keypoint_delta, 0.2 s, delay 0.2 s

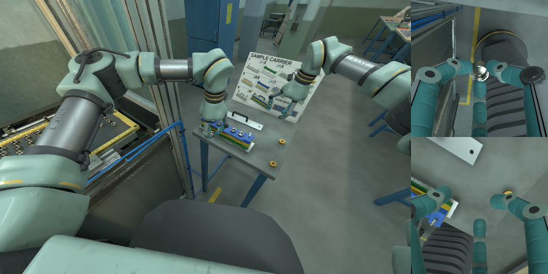R 330 373 493, -11 99 8, 79 14 -59, 48, tips 0 -47 147, 21 12 147, -21 13 146. L 25 382 376, -1 100 -1, 100 1 1, 20, tips 0 18 146, 16 -9 146, -16 -9 146. Base. Head 8 47. Camera 533, 0 74 68, 100 0 0

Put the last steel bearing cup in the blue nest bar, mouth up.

R500500500497500503504501498t500500500i500500499m500500500 L568520599486500500516501506t500495498i495504498m505503498 B500500500 E499500
